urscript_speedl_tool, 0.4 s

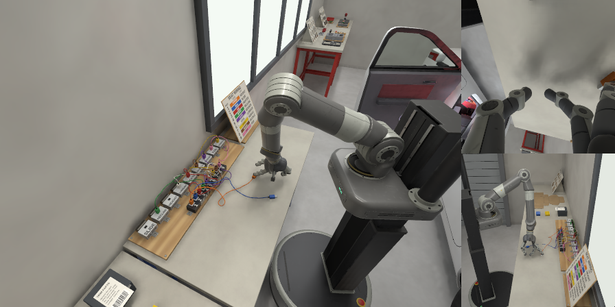R 257 904 891, 28 89 35, -93 16 34, 24, tips 0 -25 176, 30 124 158, 0 23 178, -30 124 157. Base. Camera 951, 0 65 76, 100 1 0

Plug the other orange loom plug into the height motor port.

speedl(in_tool([0.019, -0.039, -0.006, 0.00, 0.00, 0.00]), a=5)
rq_move(214)
set_thumb([0.000, 0.000, 0.000])
set_index([0.000, 0.008, -0.010])
set_middle([0.000, 0.000, 0.000])
set_ring([0.000, 0.000, 0.000])
set_base([0.000, 0.000, 0.000])
